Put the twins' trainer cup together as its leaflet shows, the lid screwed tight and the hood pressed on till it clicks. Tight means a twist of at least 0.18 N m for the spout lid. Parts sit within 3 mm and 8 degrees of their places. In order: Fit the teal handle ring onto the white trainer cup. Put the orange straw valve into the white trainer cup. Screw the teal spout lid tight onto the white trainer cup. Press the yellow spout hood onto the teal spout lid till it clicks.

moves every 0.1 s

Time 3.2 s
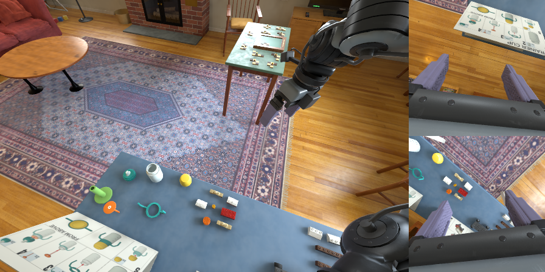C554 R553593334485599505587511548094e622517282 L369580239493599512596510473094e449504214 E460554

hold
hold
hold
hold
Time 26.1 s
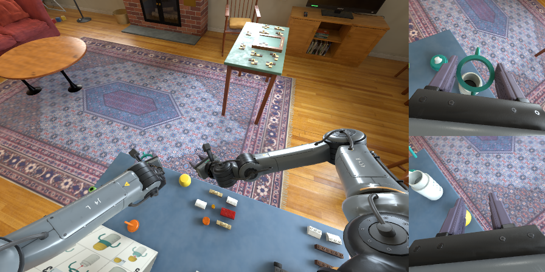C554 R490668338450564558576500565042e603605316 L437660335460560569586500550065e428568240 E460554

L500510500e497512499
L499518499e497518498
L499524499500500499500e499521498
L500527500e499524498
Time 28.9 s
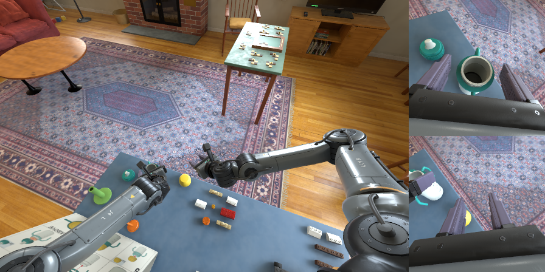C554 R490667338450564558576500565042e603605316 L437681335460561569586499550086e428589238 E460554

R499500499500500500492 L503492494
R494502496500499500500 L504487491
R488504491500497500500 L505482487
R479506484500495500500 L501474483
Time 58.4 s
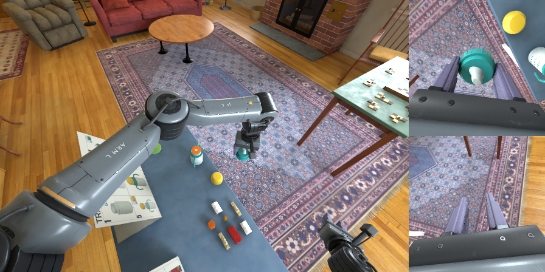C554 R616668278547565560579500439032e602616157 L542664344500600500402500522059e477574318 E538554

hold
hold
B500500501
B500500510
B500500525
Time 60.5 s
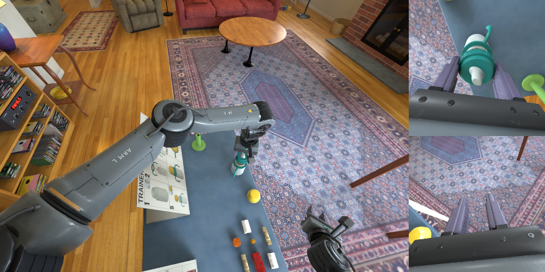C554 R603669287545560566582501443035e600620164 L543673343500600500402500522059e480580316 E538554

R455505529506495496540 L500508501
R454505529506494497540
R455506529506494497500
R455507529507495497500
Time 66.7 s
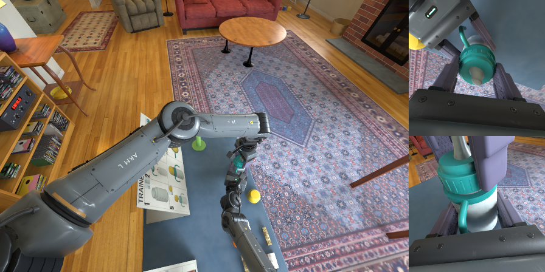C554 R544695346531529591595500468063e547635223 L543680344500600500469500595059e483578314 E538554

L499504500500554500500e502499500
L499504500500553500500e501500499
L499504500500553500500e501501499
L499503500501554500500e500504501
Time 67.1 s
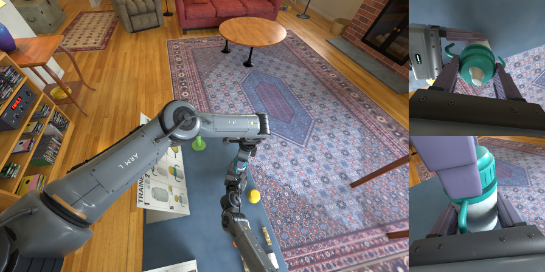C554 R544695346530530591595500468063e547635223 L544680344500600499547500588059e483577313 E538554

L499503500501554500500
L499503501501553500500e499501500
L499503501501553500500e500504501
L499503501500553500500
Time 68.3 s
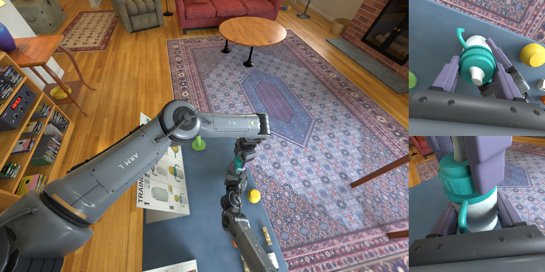C554 R544695346531529591595500468063e548635223 L543680344500600500524500403059e483577313 E538554

L499502501500553500500e500501499
L500502500501553500500e500500500
L500502500501553500500e500500500
L500502500500553500500e500501499
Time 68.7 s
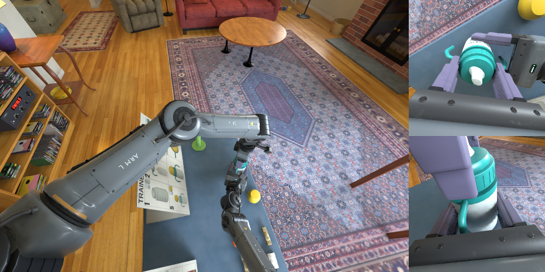C554 R544695346531529591595500468063e547635223 L543680344500600500447500415059e483577313 E538554

L500502500500553500500
L500502500500549500517
L500502500500531500500
L500502500500511500500
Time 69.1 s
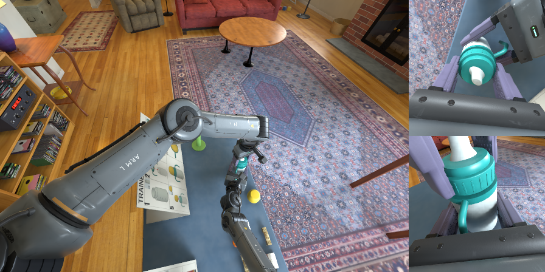C554 R544695346531529591595500468063e547635223 L543680344500600500409500458064e484574313 E538554

hold
hold
L500499500
L500499500500496500500
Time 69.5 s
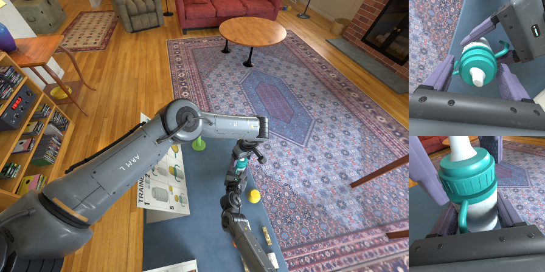C554 R544695346530529591595500468063e547635223 L543681344500600500410500457076e485575313 E538554

L500500500500478500500
L500500500500459500500
L500500500500450500500
L500500500501448500500
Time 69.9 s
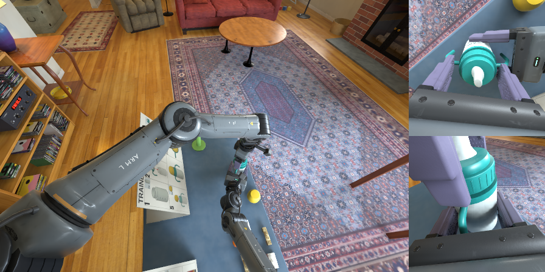C554 R544695346531529591595500468063e547635223 L543681344500600500451500413076e484578313 E538554

L499500500500448500500
L499500500500448500500
L500501500500448500500
L501500500500448500500
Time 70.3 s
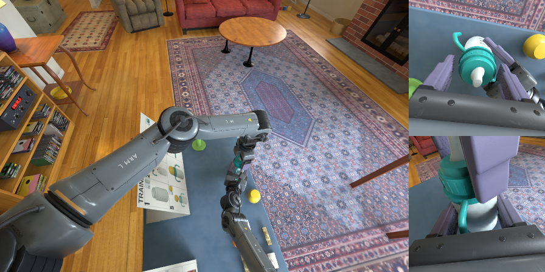C554 R544695346531529591595500468063e547635223 L543681344500600500528500404076e482583314 E538554

L500500500500448500500
L500500500500449500500
L500500500500448500500
L500501500500448500500
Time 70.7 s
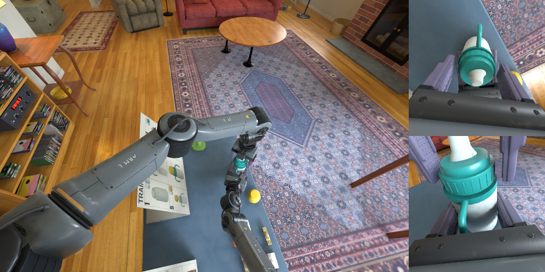C554 R544695346531529591595500468063e547635223 L543681344500600500588500453076e482587313 E538554

L500501500500448500500e501504499
L500500500500449500500
L500499500500449500500e501498501
L499500500500448500500
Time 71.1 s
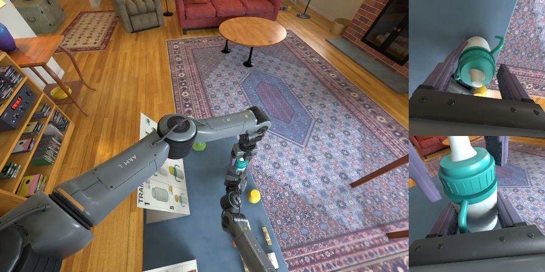C554 R544695346531529591595500468063e547635223 L543681344500600500596500529076e481588313 E538554

L500500500500448500500e501499500
L499501499499448500500
L501499500500448500500e501500499
L500500501500448500500e501500500
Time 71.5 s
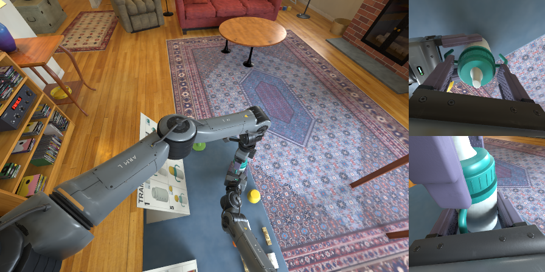C554 R544695346531529591595500468063e547635223 L543681344500600500546500589076e481588313 E538554

L501499500500448500500
L499500500500448500500e500504500
L500501499500448500500
L500501500500448500500
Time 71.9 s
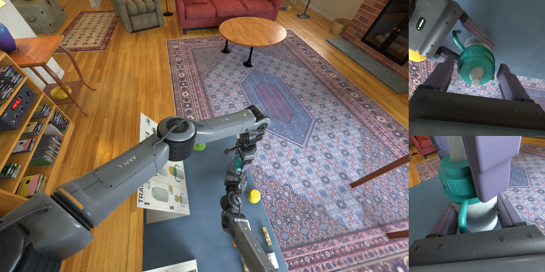C554 R544695346531529591595500468063e547635223 L543681344500600500468500595076e481590312 E538554

L500500500499448500500
L500499500500452500500
L500500499500471500500
L500501500500490500500
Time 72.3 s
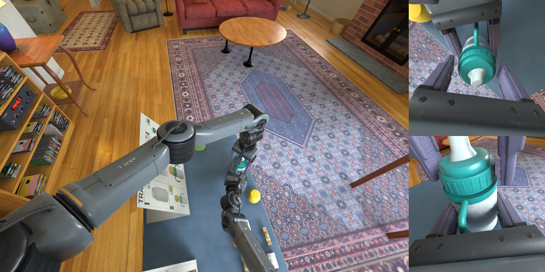C554 R544695346531529591595500468063e547635223 L543681344500600500423500563076e481592312 E538554

hold
hold
L500500500500501500494
hold
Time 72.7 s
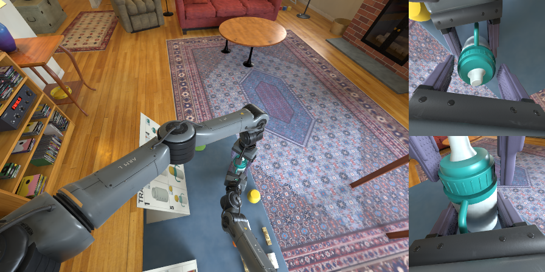C554 R544695346531529591595500468063e547635223 L543681344500600500423500563076e482592311 E538554

hold
hold
L500499500500500500494
L500499500500500500494
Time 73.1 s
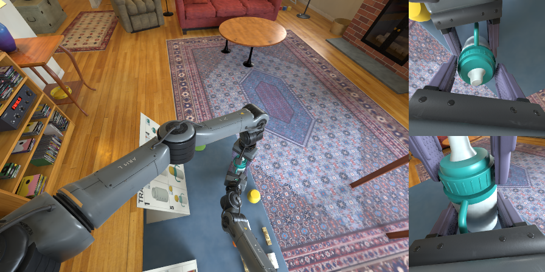C554 R544695346531529591595500468063e547635223 L543681344500600500423500564066e482592312 E538554

L500500500500500500494
L500500500500500500494
L500500500500500500494
hold
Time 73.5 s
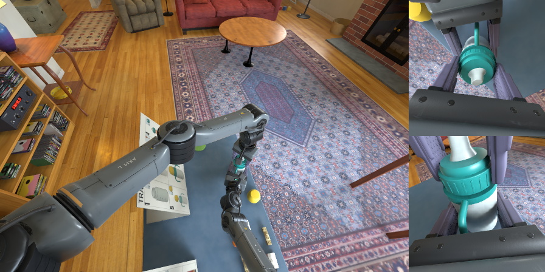C554 R544695346530529591595500468063e547635223 L543681344500600500423500564059e482592312 E538554

L500500500500503500494
L500500500500521500500
L500500500500541500500
L500500500500550500500
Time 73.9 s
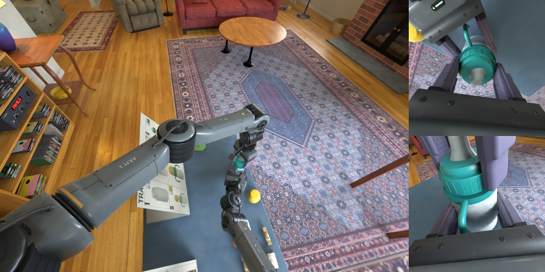C554 R544695346531529591595500468063e547635223 L543681344500600500455500589059e482592312 E538554

L500500500500551500500e500492502
L500500500500551500500e499486503
L499500500500551500500
L499500500500550500500
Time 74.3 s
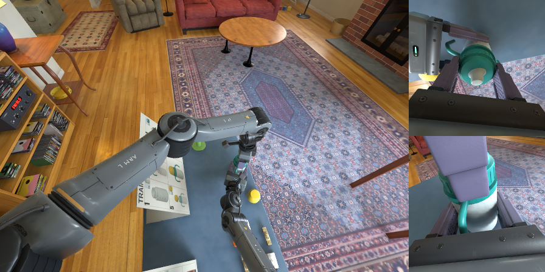C554 R544695346531529591595500468063e547635223 L543681344500600500531500595059e482587313 E538554

L499500501501550500500
L500500501501551500500
L500500501501551500500
L500500501501551500500
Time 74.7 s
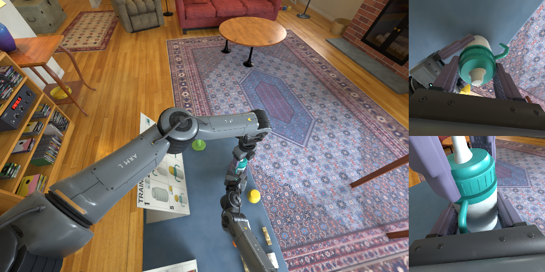C554 R544695346531529591595500468063e547635223 L543681344501600499584500554059e482583314 E538554

L500500501501551500500
L500499501501551500500
L500499501501551500500
L500499501501550500500
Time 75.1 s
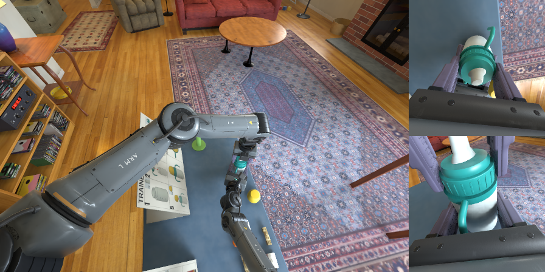C554 R544695346531529591595500468063e547635223 L543681344500600500595500470059e483579314 E538554

L501499501501550500500
L501499501501551500500e502498500
L501499501500551500500
L500500501500551500500e500499499
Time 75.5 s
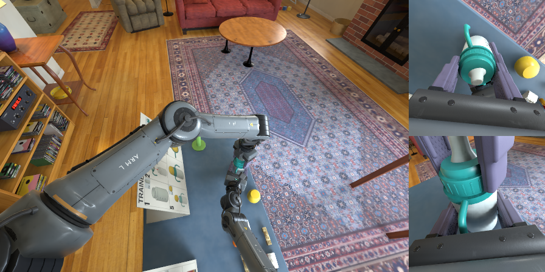C554 R544695346531529591595500468063e547635223 L543681344500600499547500412059e484577313 E538554

L501499501501551500500e500501500
L500499501500551500500e500501500
L500499501500551500500e500499500
L501499501500552499500e500500501
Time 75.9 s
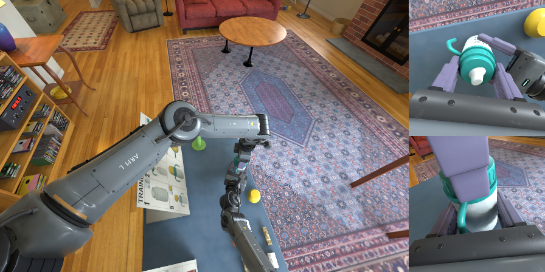C554 R544694346532529590594500466062e547635223 L543681344500600500474500404060e484577313 E538554

L500499500500550499500
L500500500501532500504e500498500
hold
L500500500
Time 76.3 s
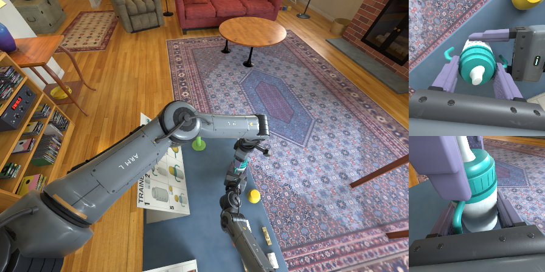C554 R544695346532529590594500467062e546635223 L543681344500600500441500419059e483577313 E538554

L500500500500502500504
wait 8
R499500501500498500528 L500500500500501500525
hold
hold
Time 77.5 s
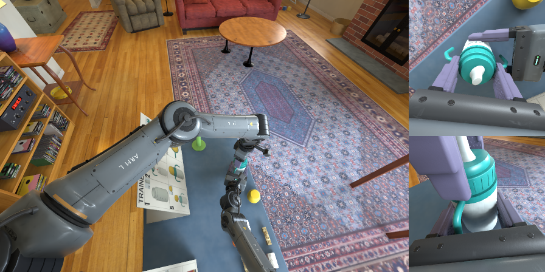C554 R544695346531529590594500467062e546635223 L543681344500600500441500419059e483577313 E538554

hold
hold
hold
hold
hold
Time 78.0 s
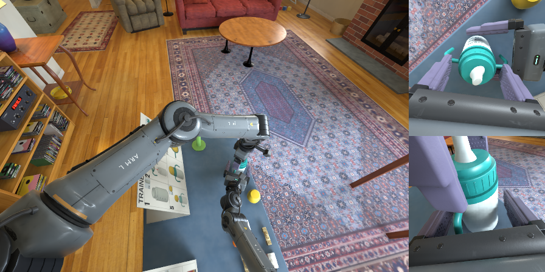C554 R544695346530529591595500468090e547635223 L543681344500600500440500420084e483577313 E538554

R499498495 L500495500
R497496489 L500489500
R495493482 L499481501501497498500
R493490475499500500494 L497474501501493496500
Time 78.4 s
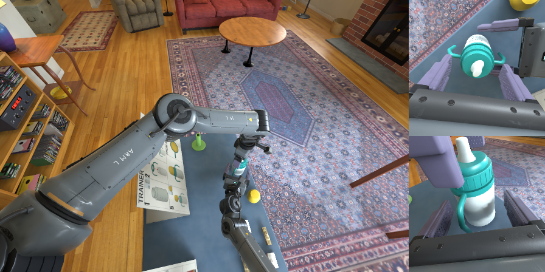C554 R542693340530530591595500468090e552636219 L543675344502600501442502418084e481574315 E538554

R494488468498500501500 L492468503501486491500
R499487463496499501500 L488466503501479486500
R507488460493498502500 L484465506502471481500
R515490458490497503500 L482464507503464476500
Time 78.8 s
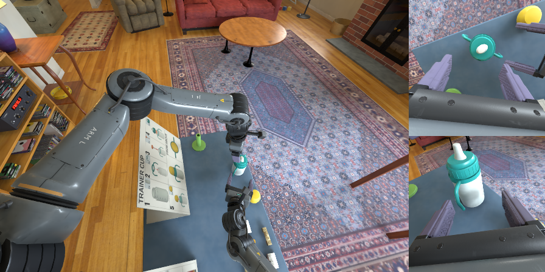C554 R543687323527538588596500470084e569637207 L537660346524597509478515404084e457566326 E538554

R522494458488497503500 L479465508503461474500
R525498458487497504500 L478465509503460473500
R524503462487497504500 L477465510503460473500
R521507469489497503500 L476466510503461473500
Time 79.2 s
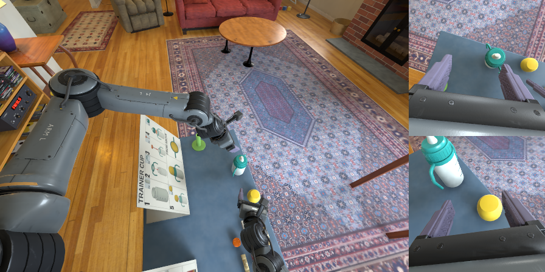C554 R553687306521555581597500475084e586632190 L527643350547580537544515411084e425567329 E538554

R514508478492498502500 L477470509502465476500
R508508486495499502500 L480475508502471481500e479500495
R504505494497499501500 L486483506502479486500e490498498
L492489504501487491500
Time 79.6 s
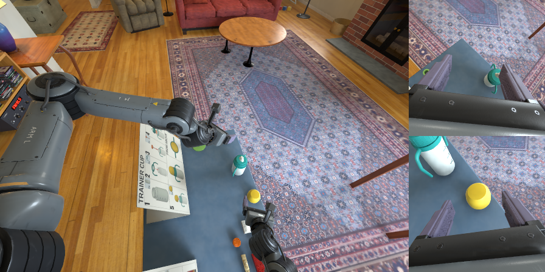C554 R556690300518561577597500477084e590630183 L520634353548566557575502434084e413568328 E538554

L496495502500494496500
hold
hold
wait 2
R501504504
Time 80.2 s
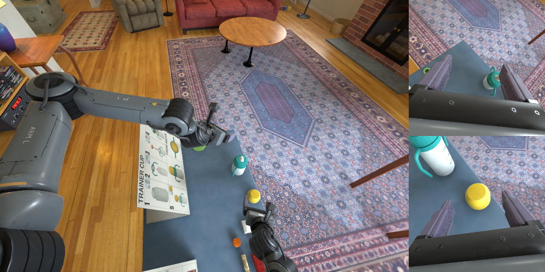C554 R556690301518561577597500477084e590630184 L519633354548564560578499438084e413568327 E538554

R502510508
R503515513
R503520516
R504519517
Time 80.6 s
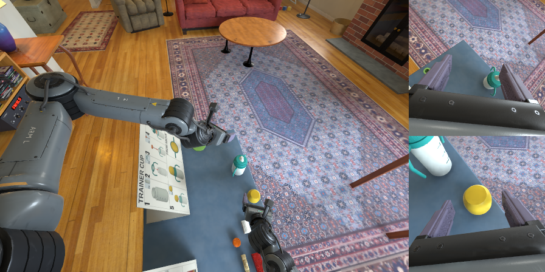C554 R558696306518561577597500477084e587632188 L519633354548564560578500438084e413568327 E538554

R504516516
R503511512
R502507507
R501503503
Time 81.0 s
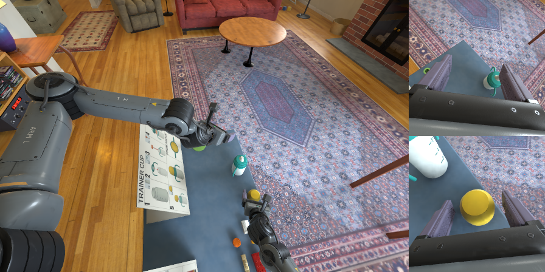C554 R559701311518561577597500477084e583633193 L519633354548564560578500438084e413568327 E538554

hold
R500500500
R500500500500500500497
hold
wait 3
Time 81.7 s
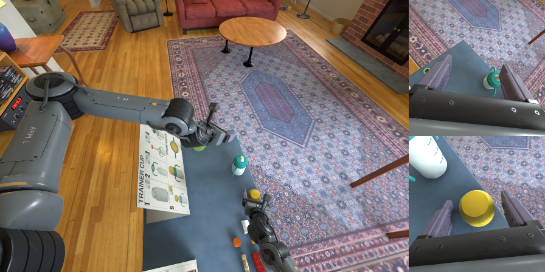C554 R559702312518561577597500477081e583633193 L519633354548564560578500438084e413568327 E538554

R500500500500500500497
hold
R500500500500500500497
hold
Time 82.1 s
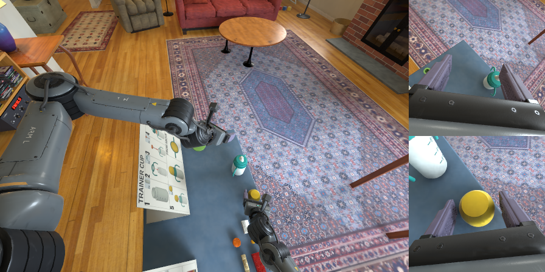C554 R559702312518561577597500477075e583633193 L519633354548564560578500438084e413568327 E538554

R500500500500500500497
hold
R500500500500500500497
hold
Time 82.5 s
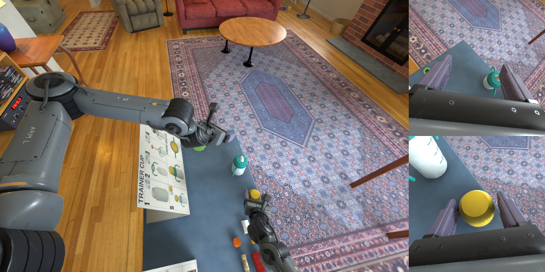C554 R559702312518561577597500477069e583633193 L519633354548564560578500438084e413568327 E538554

R500500500500500500497
hold
R500500500500500500497
hold
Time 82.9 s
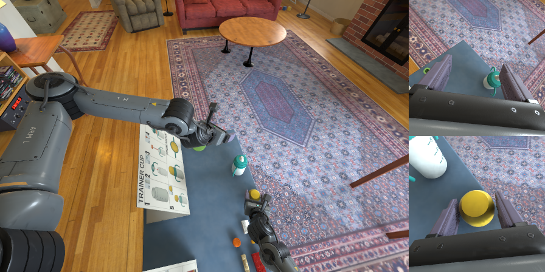C554 R559702312518561577597500477063e583633193 L519633354548564560578500438084e413568327 E538554

R500500500500500500497
hold
R500500500500500500497
hold
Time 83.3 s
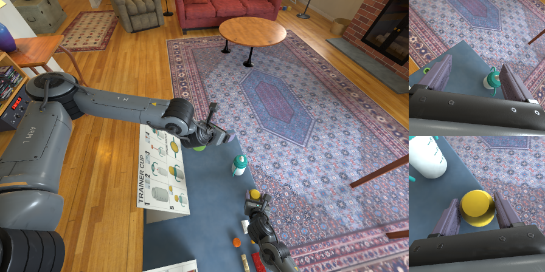C554 R559702312518561577597500477058e583633193 L519633354548564560578500438084e413568327 E538554

R500500500500500500497
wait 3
R500500500500500500497
hold
hold
R500496500
R499491501
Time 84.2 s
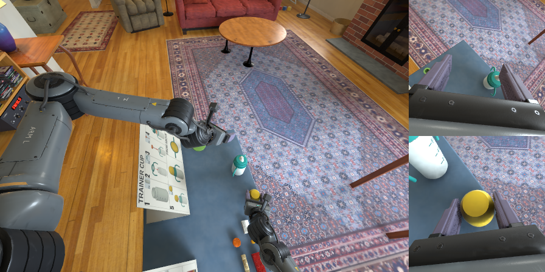C554 R559700312518561577597500477056e583633193 L519633354548564560578500438084e413568327 E538554

R498483504500499500500
R496476507500498500500
R493467512500497500500
R489460517500495500500
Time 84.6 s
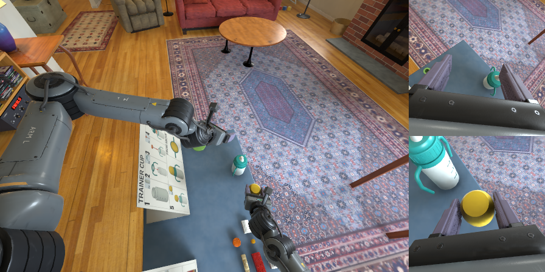C554 R557691314516561577598500480056e586631194 L519633354548564560578500438084e413568327 E538554

R485456522500493500500
R484456523500493500500
R485459522500494500500
R488466518500495500500
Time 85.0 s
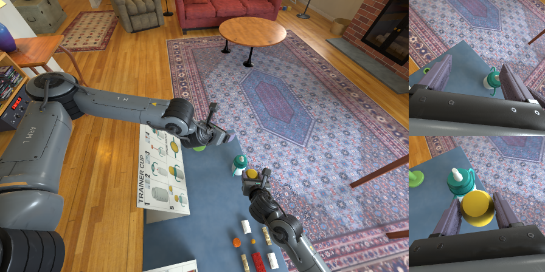C554 R550672324509561579599500489056e586626201 L519633354548564560578500438084e413568327 E538554

R492476513500496500500
R494484508500497500500
R497493504
hold
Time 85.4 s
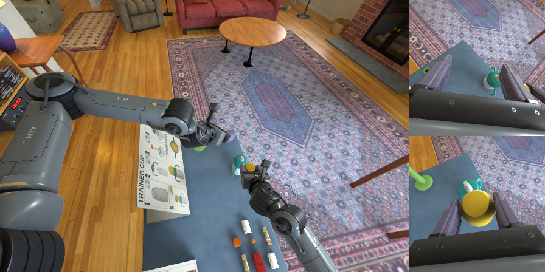C554 R548664328505561579600499494056e586624205 L519633354548564560578500438084e413568327 E538554

hold
hold
R499500505
R497500512
R495500522499500500500
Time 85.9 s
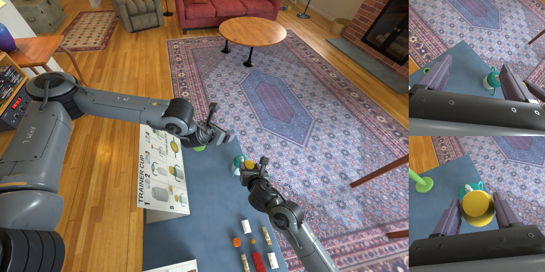C554 R547664332505561579600499494056e585624207 L519633354548564560578500438084e413568327 E538554

R493501529
R493503531
R494506528
R496512518
